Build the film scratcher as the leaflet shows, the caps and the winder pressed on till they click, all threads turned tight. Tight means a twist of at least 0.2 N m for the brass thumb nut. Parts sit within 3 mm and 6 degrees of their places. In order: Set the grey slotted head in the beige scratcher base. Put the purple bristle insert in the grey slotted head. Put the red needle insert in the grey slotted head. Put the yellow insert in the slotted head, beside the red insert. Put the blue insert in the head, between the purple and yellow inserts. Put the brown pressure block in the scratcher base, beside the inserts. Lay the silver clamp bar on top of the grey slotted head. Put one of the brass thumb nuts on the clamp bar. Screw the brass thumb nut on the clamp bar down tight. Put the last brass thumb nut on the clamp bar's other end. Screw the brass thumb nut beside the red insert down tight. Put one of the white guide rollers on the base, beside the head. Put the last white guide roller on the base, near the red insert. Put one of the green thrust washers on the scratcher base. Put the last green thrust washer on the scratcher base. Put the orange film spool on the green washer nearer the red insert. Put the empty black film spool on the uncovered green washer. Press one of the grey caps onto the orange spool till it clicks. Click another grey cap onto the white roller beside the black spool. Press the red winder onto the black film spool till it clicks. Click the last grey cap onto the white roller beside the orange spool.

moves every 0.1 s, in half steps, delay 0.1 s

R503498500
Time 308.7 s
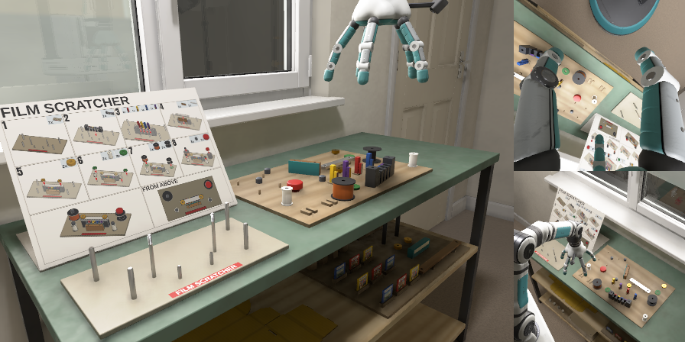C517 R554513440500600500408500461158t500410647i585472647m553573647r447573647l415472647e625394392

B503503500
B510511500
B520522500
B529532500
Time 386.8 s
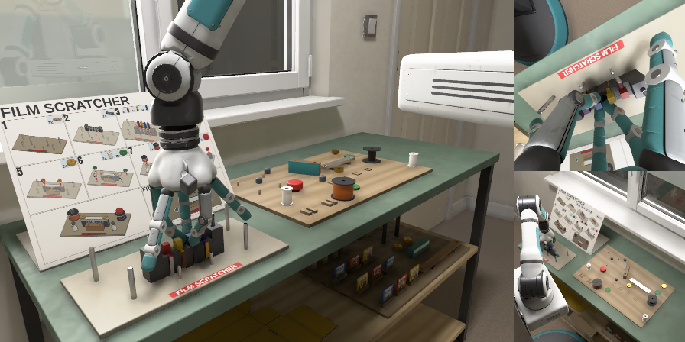C517 R468573394501600499422502563009t500489647i602467638m508510647r492512647l396466637e532431393

Rt500499500m501501500r499501500
Rt500499500m501501500
Rt500497500m503503500r498502500
Rm503504500
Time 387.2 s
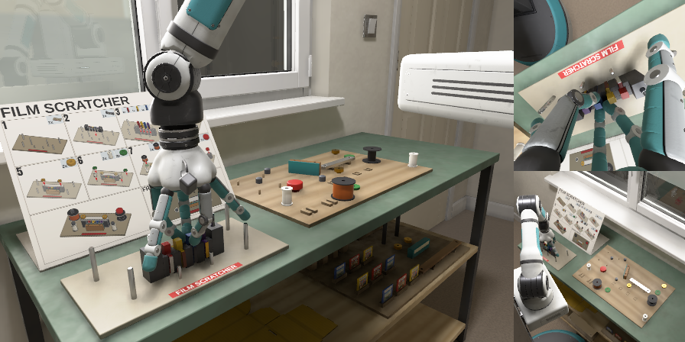C517 R468572394501600499422502563012t500488647i601467639m508511647r491513647l397467638e532431393

Rm504504500
Rr500500499
R503496500t500499500m503502501
R503484500t500494500i505498496m504503500r498502500l496498497
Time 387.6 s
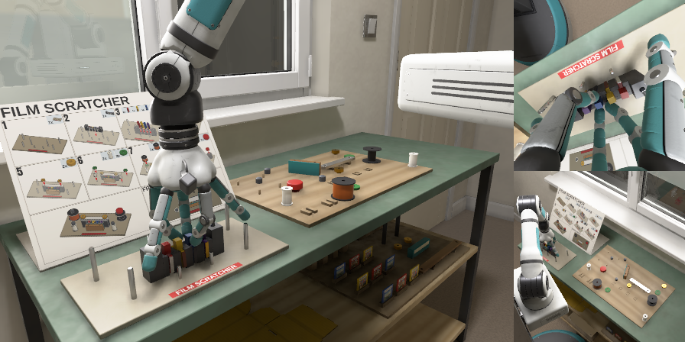C517 R468572394501600499422502563018t500485647i601467639m510515647r490515647l397467638e532431393

R503468500t500491500i508497493m504505500r496505500l494498495
R503444500t500489500i509497493m504507500r494508501l495498496
R504426504t500489500i508498494m505508500r493509500
R512428519500498500500t500488500i505499496m506509500r493510500l496498497
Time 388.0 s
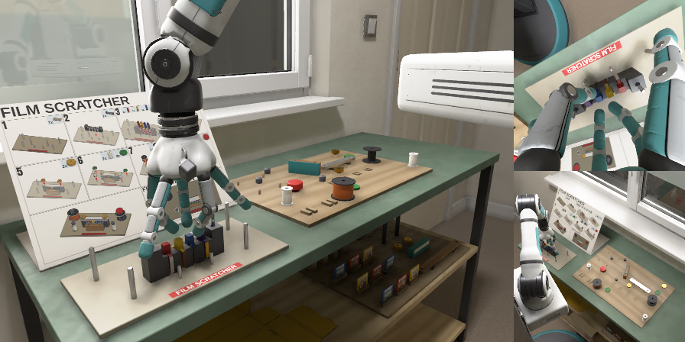C517 R468566394501600499422502563031t500477647i607465634m515519647r487518646l394466635e535426393

R522444536500496500500t500488500m507509500r493510500l496498496
R533468559500492500500t500489500i501499498m507510500r493510500
R543488581500488500500t500489500m507510500r493510500l496499496
R554498599501486501500t500489500i502499498m507510500r493510500
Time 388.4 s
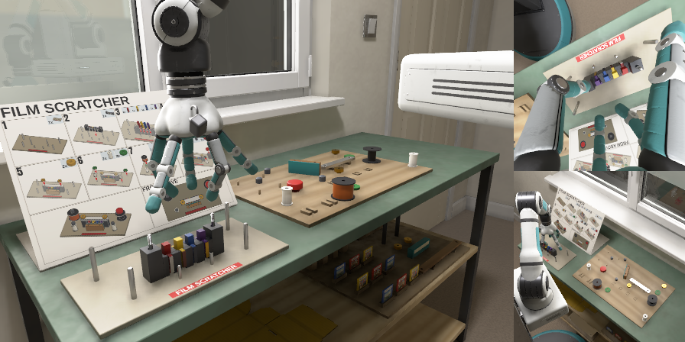C517 R472554401501600499420501560058t500462647i612464630m522530647r479530646l392465633e543418396

R560498610503484500500t500489500i502500498m507509500r493510500
R563498615501484499500t500489500m507509500r493510500
R562498617500484500500t500489500i502500498m507509500r493510500
R563498615501484501500t500489500m507510500r493510500
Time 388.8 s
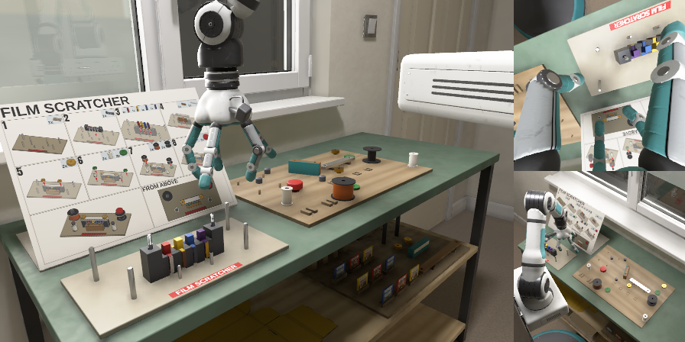C517 R484554425500600499414501550086t500449647i611464630m530541647r470541646l392465633e548414407

R563498615503484500500t500489500m507510500r493509500
R563498615503484500500
R562498614503484500500
R562498614501482499500
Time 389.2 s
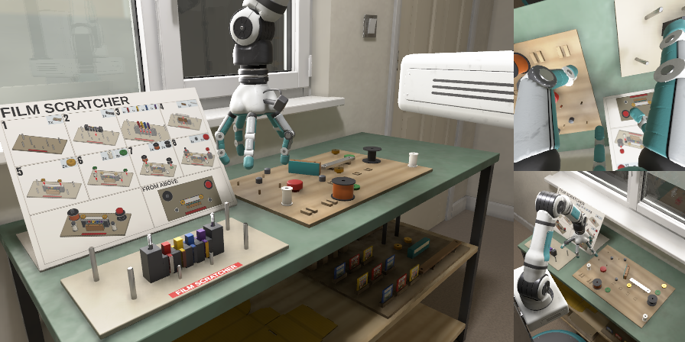C517 R497554450500600499408500539113t500435647i613464629m538552647r462552647l392465633e555412420

R563498615501482499500
R563498615501484501500
R562498617501484501500
R562506614501484499500
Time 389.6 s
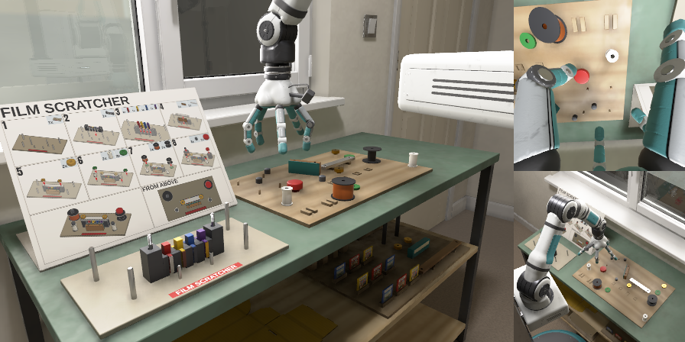C517 R511554476499600499404500527115t500434647i613464629m539553647r461553647l392465633e561414432

R560516610501484499500
R552532598503486500500
R544546580503490500500
R531556555503494500500
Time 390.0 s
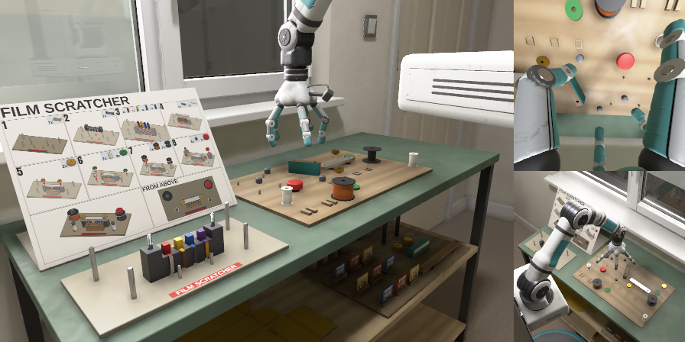C517 R523558500500600499401500515116t500434647i613464629m539553647r461553647l392465633e566421445

R520556534503496500500
R511542515
R504524504
R501510499500500500500
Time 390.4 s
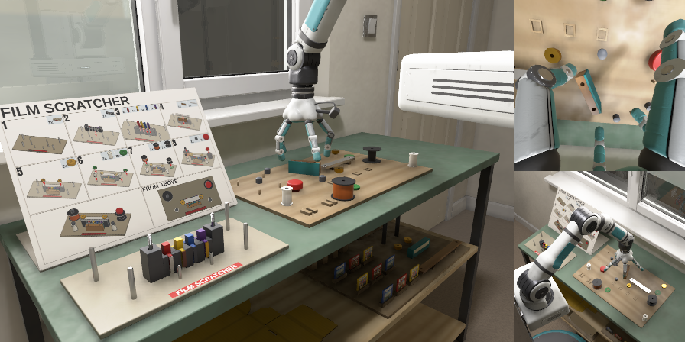C517 R528569509500600500401500511116t500434647i613464629m539553647r461553647l392465633e566430452

hold
hold
hold
R501504499t500505500m498498500r502497500l496498496
R501510499t500508500m496495500r504494500
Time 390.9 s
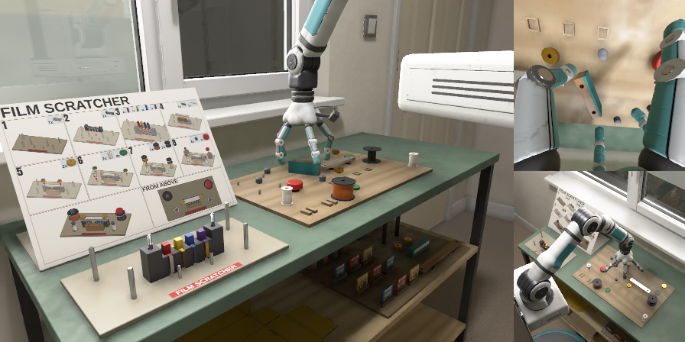C517 R528571509500600500401500511116t500434647i613464629m539553647r461553647l392465633e565431453

R503518500t500511500m494492500r506492500
R503522500t500509500m494491500r507491500
R503520500m494491500r503496500
R501512499t500504500m497496500r503496500
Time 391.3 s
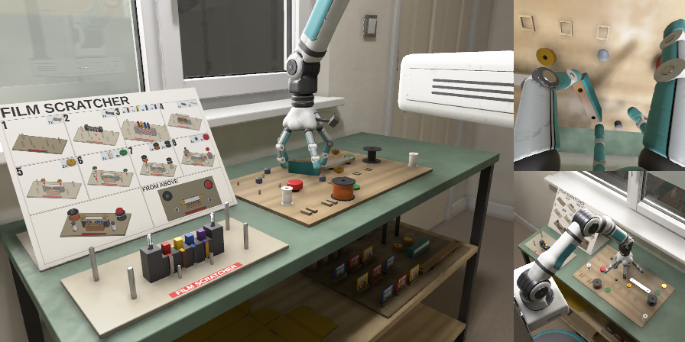C517 R528575509500600500401500511097t500445647i613464629m534546647r467546647l390464632e565434454

Rt500500499m500500499r500499500
Rt500505499i498500502m499498499r503496499l498500498
Rt500509498i494502505m496495499r505493499l501501501
Rt500512498m494493499r506491499l504502504
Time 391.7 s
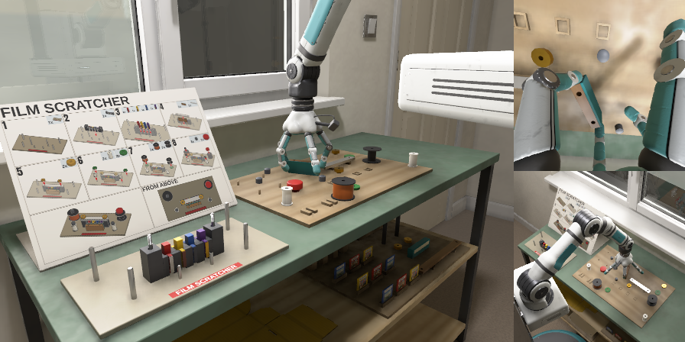C517 R528577509500600500401500511091t500446646i613464629m531542646r468544647l390464632e564435455

Ri494502505r506490499l506502504
Rt500512498i494502505m496494499r507487498l505502504
Ri494502505r507486498l505502504
Ri494502504r507485498l506502504
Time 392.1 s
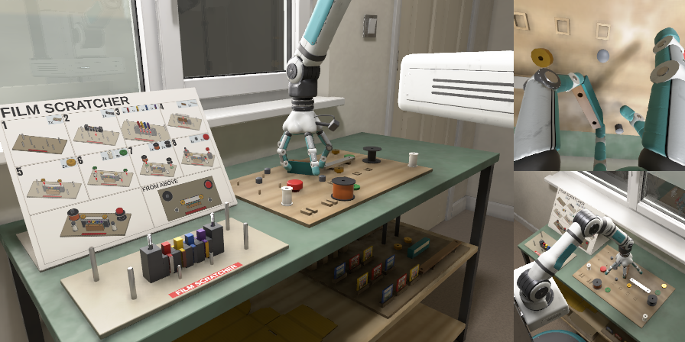C517 R528577508500600500401500511083t500449646i606466635m525535645r470546646l397467637e564435455

R503496500t500510498i494502504m500500501r505487498l505501503
R503492500t500508499i493502504m501502501r504489499l502500501
R501486499t500506500i493502504m502503501r503490499l503501502
R501478499t500505499m502503500r502491499
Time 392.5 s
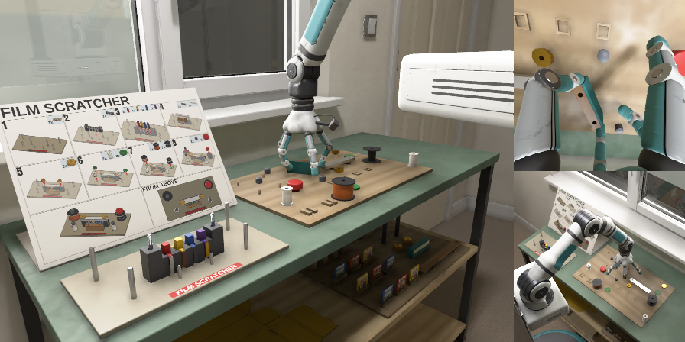C517 R528576509500600500401500511082t500449646i598468641m525534646r470546647l402468641e564435455

R501474499t500505499m502503500l501500500
R503476500t500505499i501500499l498499498
R503486500t500508499m500499500r505489499l498499499
Rt500512498i499500500m497496499r507487498l502501501
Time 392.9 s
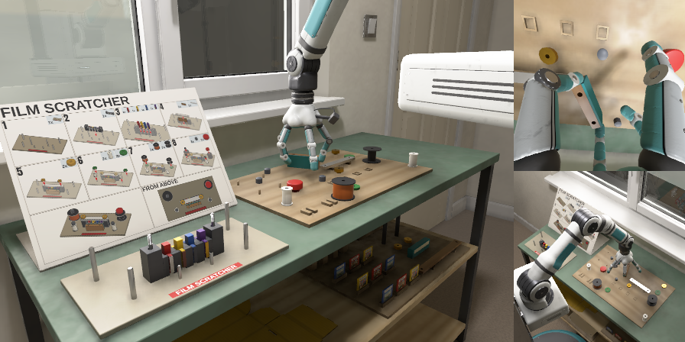C517 R528572509500600500401500511085t500448646i593470643m527537646r468545647l404469642e565432453

Ri497501502r508486498
Ri496501502l502501501
R503494497t500509498m500501500r505488498l503501501
R503484497t500506499i498501501m502503501r503489499l504501502
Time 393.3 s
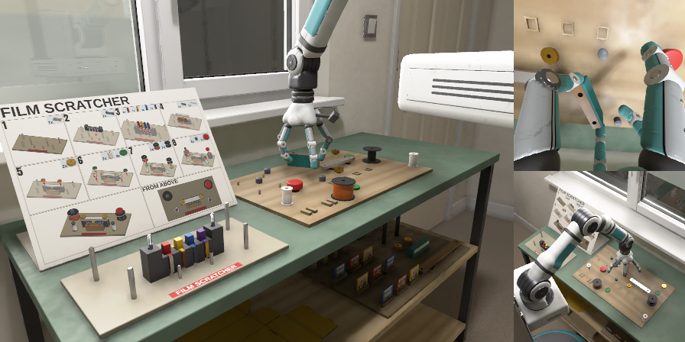C517 R528571509500600500401500511082t500449646i592470644m524533645r470545647l406469643e565431453

R501470499t500505499i501500500m503504501r502491499l503501501
R500444497500502500500t500504500i503499499l499500499
R497420489500504500500t500506499i503499498m501501500r504490499
R488414471500512500500t500510498i501500499m498497499r506488498l499500499
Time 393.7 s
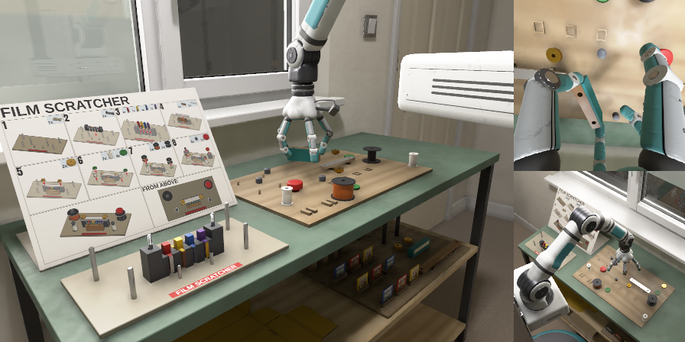C517 R527565508500600500401500512085t500448647i592470644m526537646r469545647l409470644e567427451

R479426452500524500500t500513498i499500501m497496499r507487498l501500501
R466450427500534500500i498501501l502501502
R457472408500544500500t500511498i497501502r506487498l503501502
R450488394500550500500t500508499i497501501m501501501r504488499
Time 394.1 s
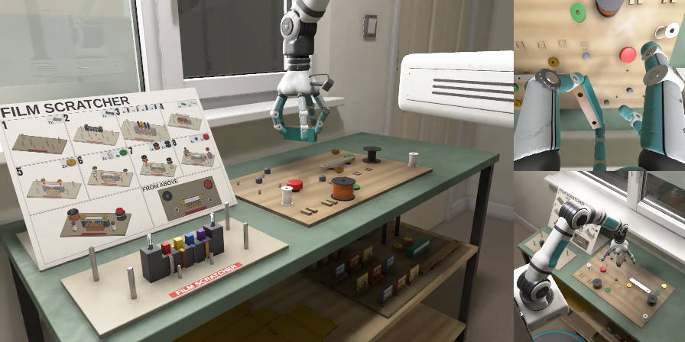C517 R522550498500600501404500528082t500449647i592470644m524534645r469545647l408470644e568416440

R447494388499554501500t500505499m502503501r503490499
R445498387499554501500t500504499i501499499m503504501r502491499l499499499
R447498385499554501500t500503499i505498497m503504500r502492499l495498497
R445498384499556501500t500505499i507497496m502502500r503492499l493498496
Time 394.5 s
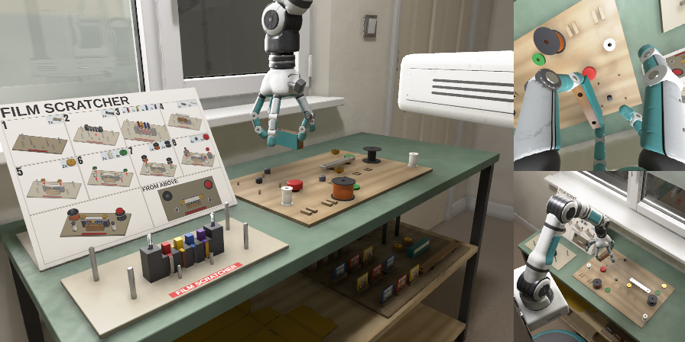C517 R510548474500600501422500563084t500448647i590471645m526536646r468545647l410471645e563411429

R445498384499556501500t500509499i505498498m499499500r506489498l495499497
R445498384499556501500t500512498i501500500m497495499r508487498l499500500
R445498384499556501500t500513498i496502502m496495499l503501502
R444498386499556501500t500512498l505501503
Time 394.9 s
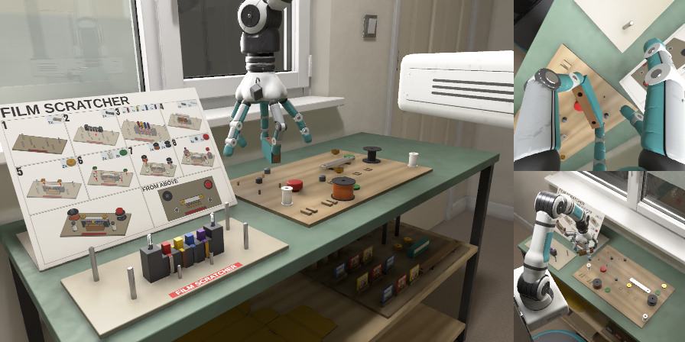C517 R498548449500600501455499589084t500449647i596469642m526536646r469545647l404469641e558409417

R445498387500554500500t500509498i496501502m499500500r505487498l505501502
R447498385499554499500t500506499i497501502m502503501r503489499l504501502
R445498384499556501500t500504499i499500501m503504501r502490499l501500500
R444498386499556501500t500504500i503499499m504504501r502492499l497499498
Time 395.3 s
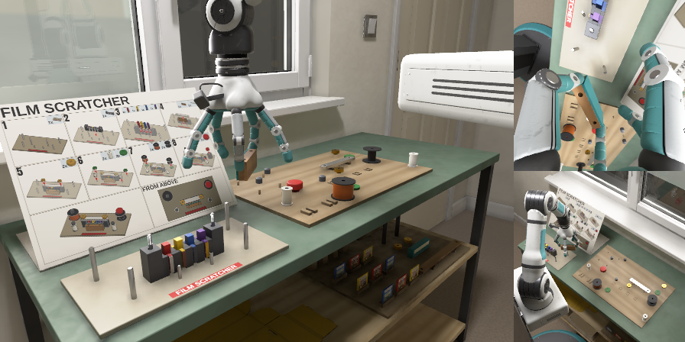C517 R486548424501600501495499600082t500449647i591470644m524534645r469545647l410470644e552410406

R447498388499554501500i506498497l494498497
R452500398499550501500t500508499m500499500r505490498
R460504413499542501500t500512498i500500499m497496499r507487498l499500500
R469516435499532501500i498501501l503501502
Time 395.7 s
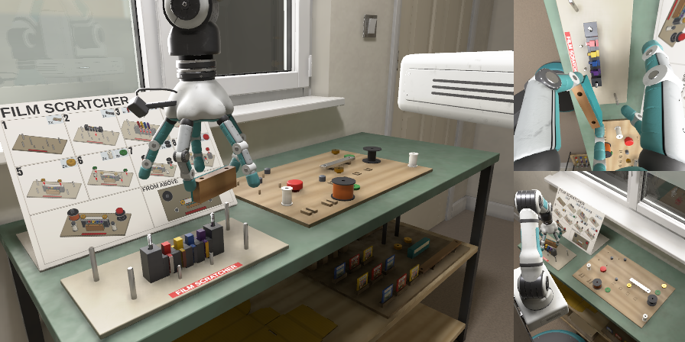C517 R474549400501600501535499594086t500448647i595469642m527537646r468544647l405469642e546414395

R481534456499522501500i496501502r506488498l505502502
R490552475499512501500t500509498i496501502m500501500r505489498l504502502
R498564490t500506499m502503501r503490499
R501566499t500504499i501500500m503504501r502492499l499500500
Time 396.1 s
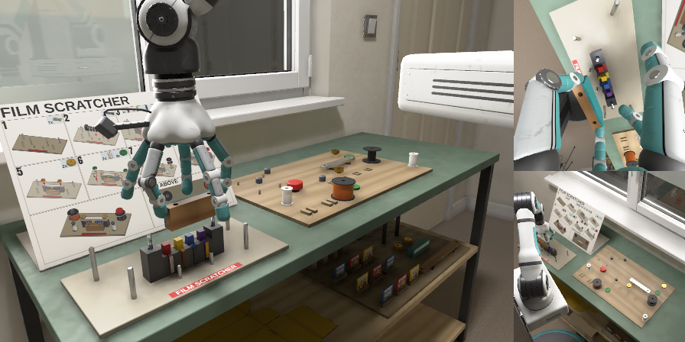C517 R468556389501600501551499586082t500449647i592470644m525534645r469545647l409471644e540420390

R501556501i504499498l495498498
R501538501i506498497r503492499l494498497
R503522500t500509499i503499498m499498500r506489499l497499498
R503510500t500512498i499500500m497496499r508487498l501500500
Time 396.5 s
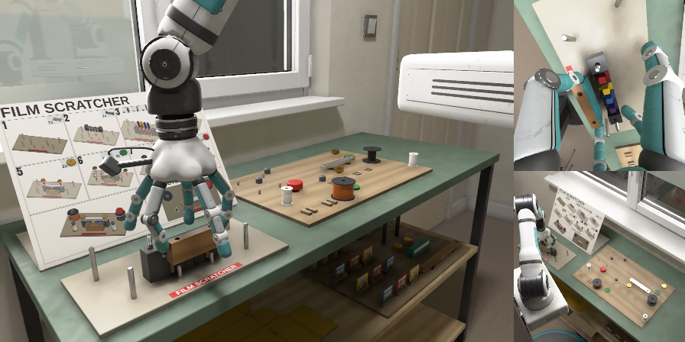C517 R468568389501600500551499586086t500448647i594469643m527537646r468545647l405469643e534428390

Rt500513498i496501502m496495499l503501502
Rt500511498i496501502m498497499r506487498l504501502
Rt500508499i496501502m500501500r504488499l504501502
Rt500505499i498501501m503504501r502490499l502501501
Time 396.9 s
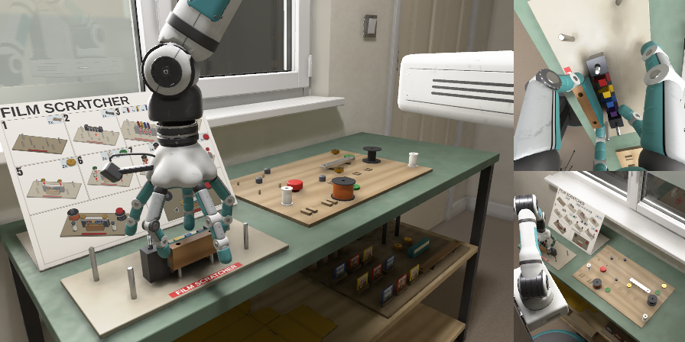C517 R468570389500600500551500586081t500449647i592470643m524533645r470545647l407470643e534429390

R500500503t500504499i502499499m503505501r502491499l498499499
R500504506501502499500t500503499i507498497m503504500r502493499l494498497
R500506506t500505499i508497495m501502500r504491499l492497495
R501506501t500509499i504499497m499498500r506489499l496499497
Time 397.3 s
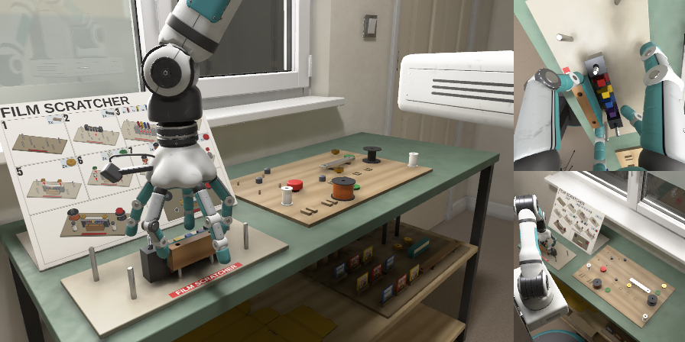C517 R468571390501600501551499586086t500448647i593469643m527537646r468545647l407470643e533429390

R503506500t500513498i499501500m496495499r508486498l501500500
R503508500i495502503m496495499l505502503
Rt500512498r506487498
R503500500t500509499i495501503m501500500r505488498l505502503
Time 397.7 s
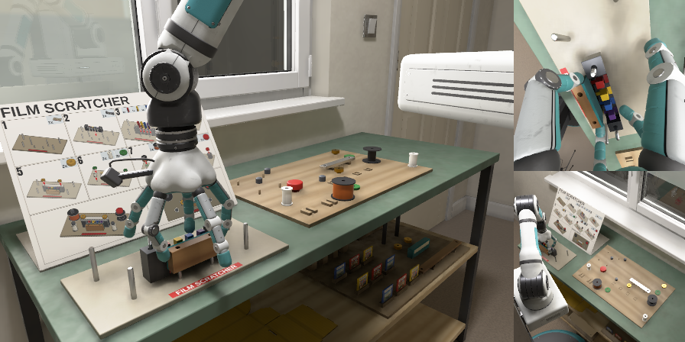C517 R468572390501600501552499586082t500449647i596469641m524534645r470545647l404469642e532431390

Rt500507499i496501502m502503501r503490499l504501502
Rt500505499i499500500m503504501r502491499l501500500
Rt500504499i504499498m503505501r502493499l496499498
R501504499i508498496l493498496
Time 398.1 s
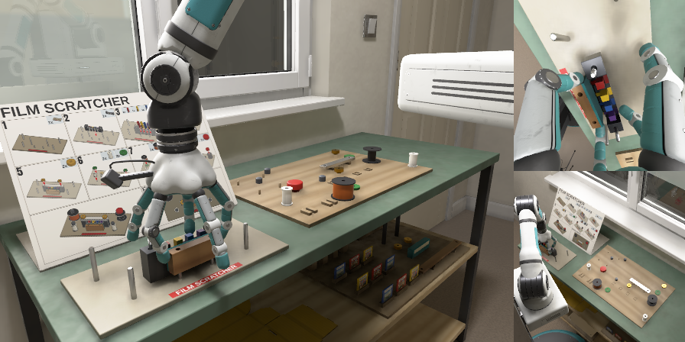C517 R468573390501600501552499586084t500448647i591470644m525535646r469545647l409471644e532431390

R501510499t500507499m500500499r504490499
R501512501t500511498i501500499m497496499r506487498l498499499
R501510501t500513498i496501502m496494499r507486498l503501502
R503510500i494501503l505502503
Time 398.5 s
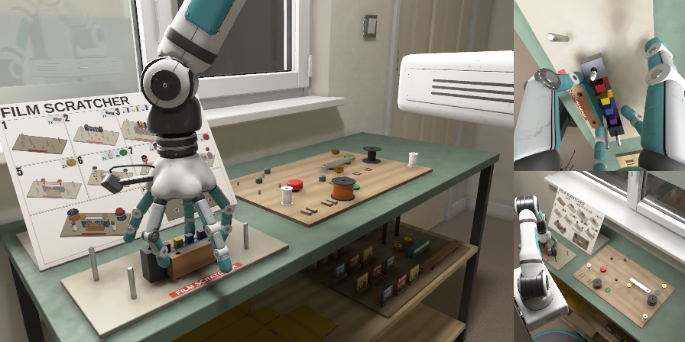C517 R468575390501600501552499586085t500448647i597469641m526537645r469545647l403469641e532432390

R503508500t500511498i495501503m499498500r506487498l506502503
R503504500t500508499i496501502m501501500r504488498
Rt500506500m503504501r503490499
Rt500504500i501500499m503505501r502491499l499499500
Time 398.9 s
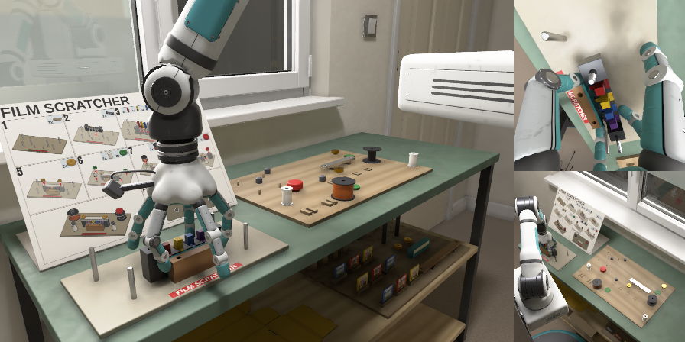C517 R468576390501600501552499586081t500449647i591470644m524533645r469545647l409471644e531433390

Ri505499497m503504501r502492499l495498498
Rt500503499r502494499
R501498499t500501500i500500501m499499500r501498500l501500500
R501496499t500501500i496501502r500501500l504501501
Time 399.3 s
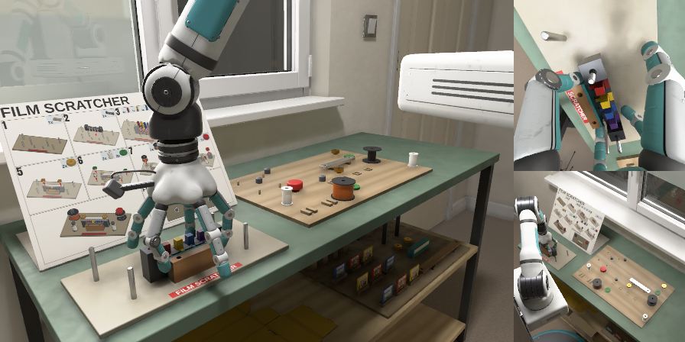C517 R468576390501600500552499586086t500448647i594470642m527537646r469545647l405469643e531433390

Rt500499500l504502501
R503494500m500500499r499500500
R503488500t500499500r499500500
R503484500t500497500m502503500r498502500
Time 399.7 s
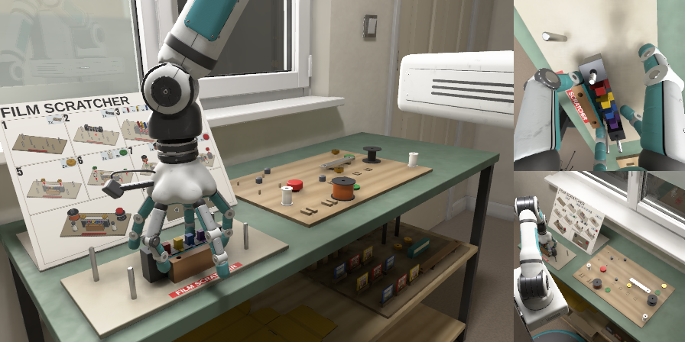C517 R468576390501600501552499586087t500447647i590471644m526536646r469547647l410471644e531433390

R503482500t500494500i508497496m506507501r495505500l493498497
R503482500t500493500i515495491m508511501r495505500l489496494
Rt500496500r497503500l484494490
Ri512496492m504506500r499500500
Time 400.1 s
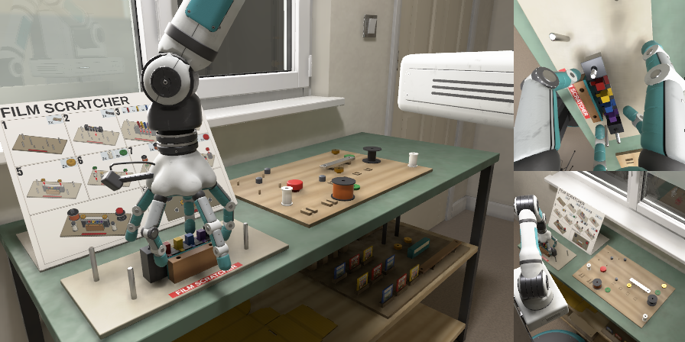C517 R468573390501600501552499586099t500441647i597468641m531542646r464550647l404469641e532431390

Ri509497493m502503500r500498500l490497493
Ri508498494r501498500l493498494
R501494501t500501500m499498500r500499500l495498495
R501484501t500505500i503499497m497495500r502497500l498499498
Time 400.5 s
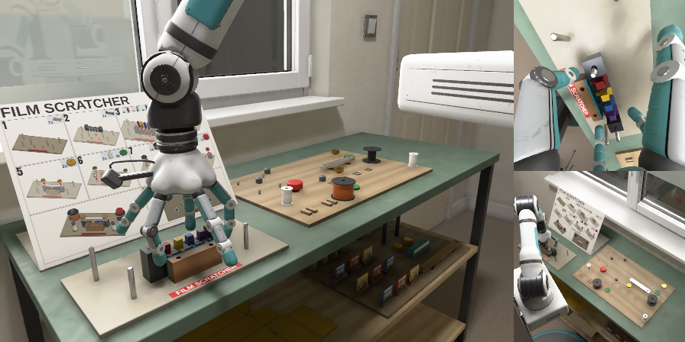C517 R468572390501600501552499586105t500440647i610464632m535548647r464550647l389464631e532431390

R503470500t500508500m495492500r504494500
R503448500t500511500m493491500r506492500
R503428503500502500500t500511500m493491500r507491500
R512428513500506500500t500511500m493491500r507491500
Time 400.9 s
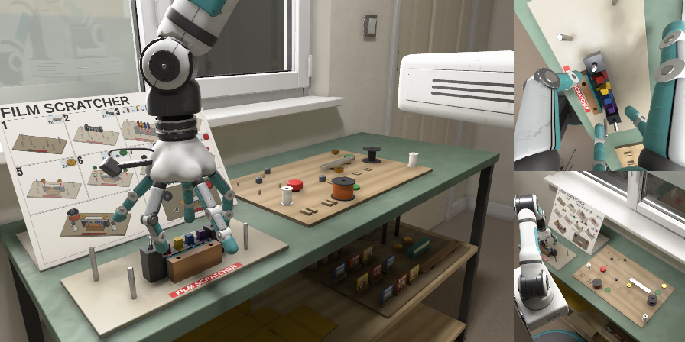C517 R468566390501600501552499586090t500448647i612463629m530541647r467545647l388464630e535427390

R521442527500510500500t500511500m493490500r507490500
R534466549500518500500t500511500m493490500r507490500
R544484568500526500500t500506500m497496500r507490500
R556494588500534500500t500506500m497496500r504495500
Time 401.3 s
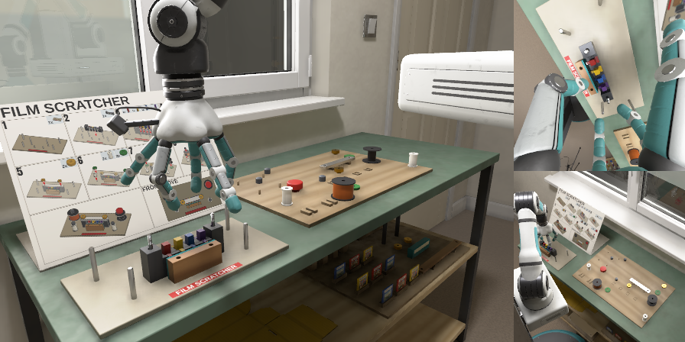C517 R472554396501600501558499581062t500462647i613463629m522530647r475534647l388463630e542417393

R565498598500540500500r504495500
R571500604500542500500t500504499i499500501m498497499r502498499
R572498605500540500500t500507497i497501503m496494498r504495498l502501502
R570498605501540499500t500501500i501500500m500499500r501499500l500500499
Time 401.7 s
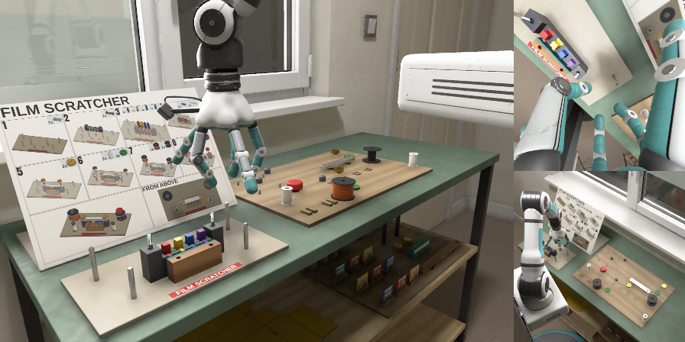C517 R485554417500600500579500561050t500468647i613463629m519526647r480527647l388463630e549412403

R570498605501542499500t500498501i501500499
R571498604503542500500
R570498605503540500500
R570498605501540499500i503499497m500501500l500500501
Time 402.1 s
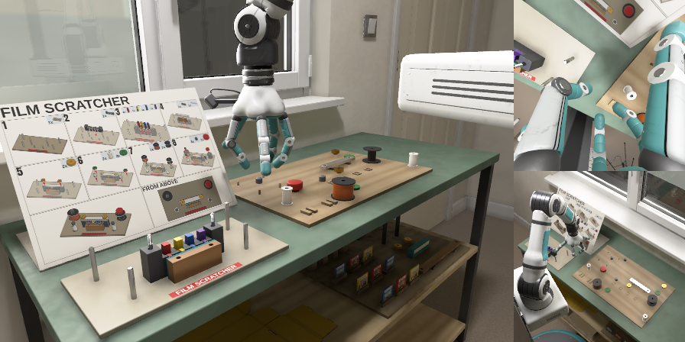C517 R500554440500600500594500534047t500468647i611464631m519525646r481526647l388464629e556409415

R570498605500542500500
R571498604501542501500l500500501
R571498604503540500500
R570498605501540499500
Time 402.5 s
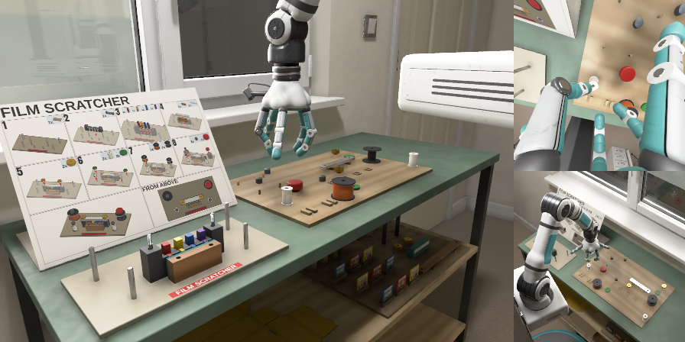C517 R515554463500600499600500503048t500468647i611464631m519526646r481526647l387463629e563409426

R570498605501542499500l499500499
R570498605501542499500
R570498605501540499500
R570498605501540499500l498499498
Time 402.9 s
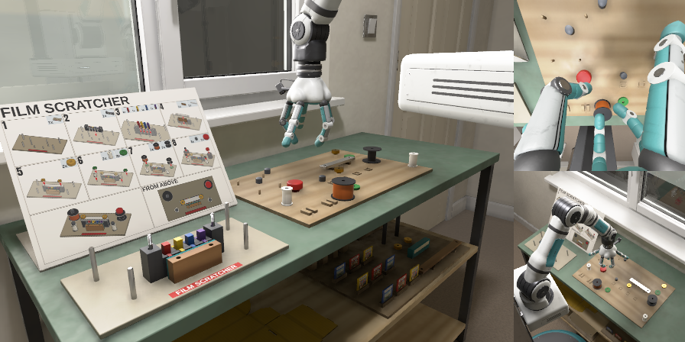C517 R530554487500600499596500472048t500468647i612464630m519526646r481526647l389464631e571412437

R570500605503540500500
R569502602503540500500
R567506600501540499500
R560520589501536499500
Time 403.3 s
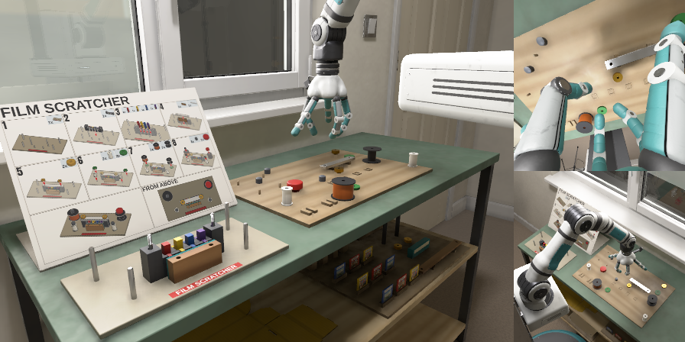C517 R545554510500600500583500444048t500468647i612464630m519526646r481526647l387463629e578417448

R549536574500528500500
R537554552501520501500
R524566533503514500500
R512564516
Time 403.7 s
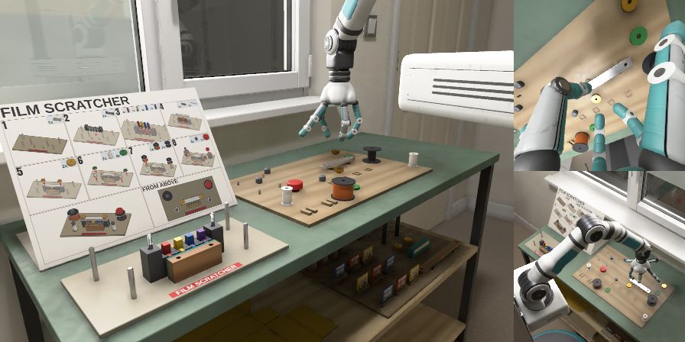C517 R556562526500600499568499427048t500468647i612464630m519526646r481526647l387463629e582427459

R504554504
R501538499
R501522499
R501508499
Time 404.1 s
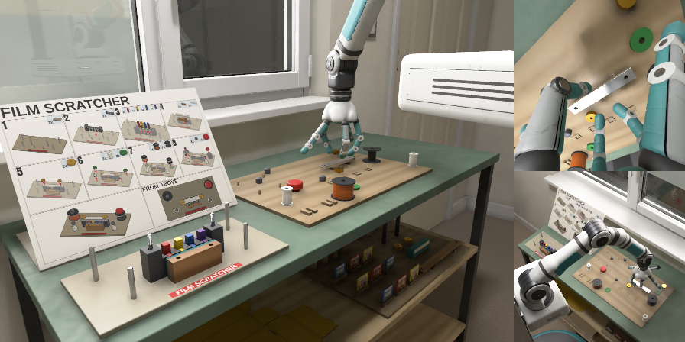C517 R557574528500600500566499425048t500468647i612464630m519526646r481526647l387463629e581436464

R501502499
hold
hold
R503504497500502500500t500502500i501500499m499499500r501498500
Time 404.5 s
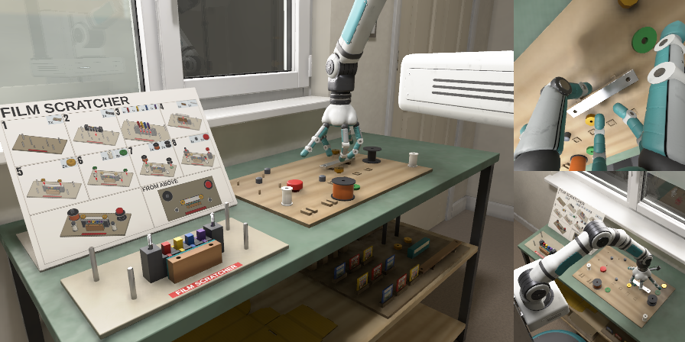C517 R557576529500600500566500425048t500468647i612464630m519526646r481526647l387463629e581437464

R503510497t500506500m497496500r503495500
R501516499
R503520500t500506500i502499498m497496500r503495500
R503516500t500506500m497496500r504495500
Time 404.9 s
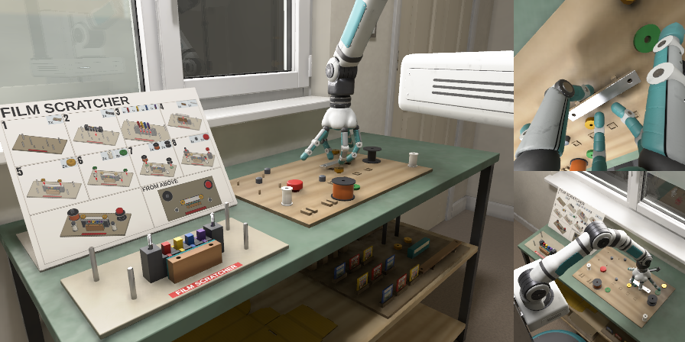C517 R557579528500600500566500425039t500473647i611464631m516523647r484522647l387463629e580438465

R501510499t500506500m497496500r504495500
Rt500506500m497496500r504495500
Rt500506500m497496500r504495500
R503498500t500506500m497496500r504495500
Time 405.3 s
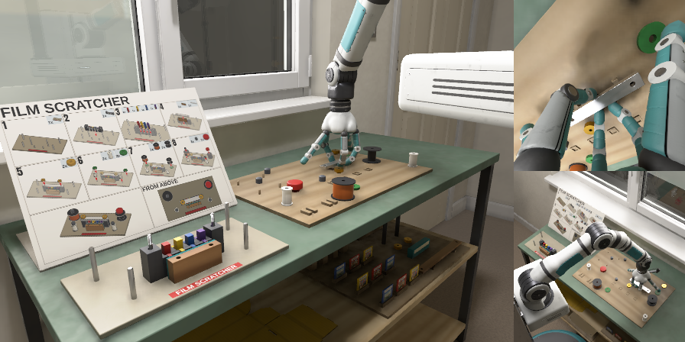C517 R557581528500600500566500425026t500480647i612464630m513518647r488517647l387463629e580440466

Rt500500499m497496500r501499499
Rt500503498m499499499r502496498
Rt500508496i499500500m498496497r504493496l502501501
Rt500512494i497501503m496494496r505491495l505502504
Rt500514493i494502505m495492495r506490494l507503506
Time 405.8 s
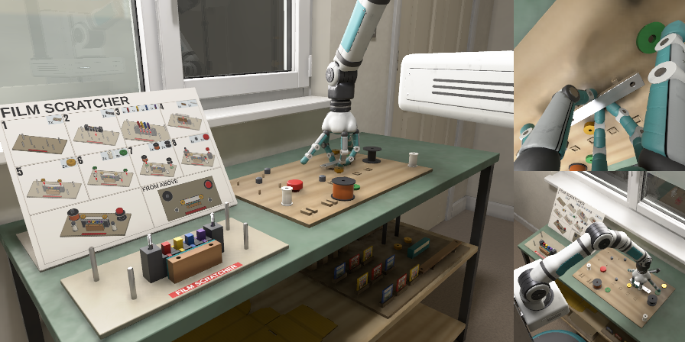C517 R557581528500600500566500425022t500481647i611464631m511516647r489516647l387463629e580440466

Rt500513494i494502505l506502505
Rt500512494i494502505l504501503
R501494499i494502505m497492496r505489495l502500501
R501492499
